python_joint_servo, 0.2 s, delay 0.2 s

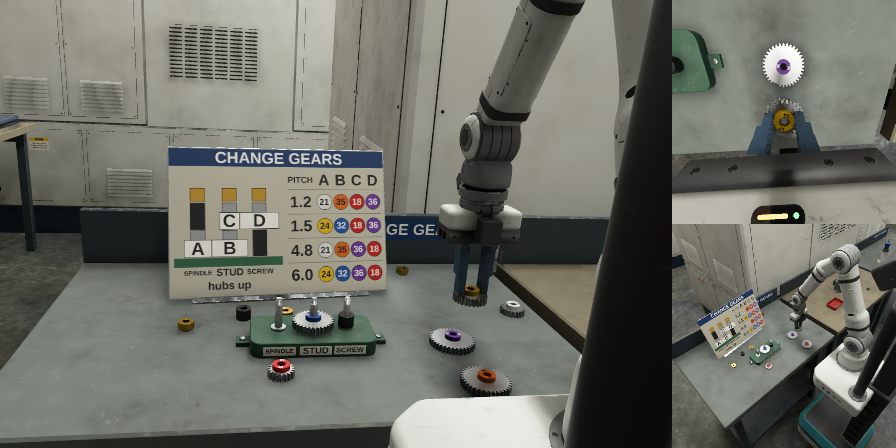R joints -2 18 131 0 32 1, 443 16 989, -1 0 -100, 2 -100 0, 25. Torso joints 572. Base. Camera -316 355 1306, 95 -16 -28, -15 -99 6
arm.servo_j([-0.042, 0.318, 2.281, -0.004, 0.550, 0.022])
arm.gripper.move(0.025)
torso.move(0.572)
base.move(0.000, 0.000, 0.000)

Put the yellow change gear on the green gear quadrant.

arm.servo_j([-0.277, 0.387, 2.164, -0.001, 0.597, 0.262])
arm.gripper.move(0.017)
